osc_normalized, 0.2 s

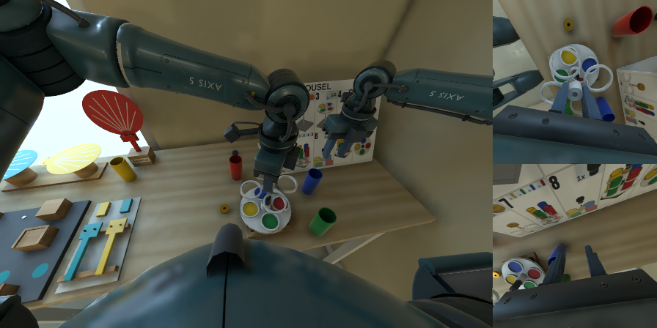R 444 -298 135, 1 0 -100, 0 -100 0, 38. L 340 -84 154, 0 -1 -100, 88 -47 0, 25. Base. Head -5 47. Camera 109 -7 472, 68 -6 -73, -9 -100 0

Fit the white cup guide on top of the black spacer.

[0.000, 0.000, 0.000, 0.000, 0.000, 0.000, 0.31, -0.001, 0.000, -0.027, 0.000, 0.000, 0.000, 0.75, 0.000, 0.000, 0.000, 0.000, 0.000]
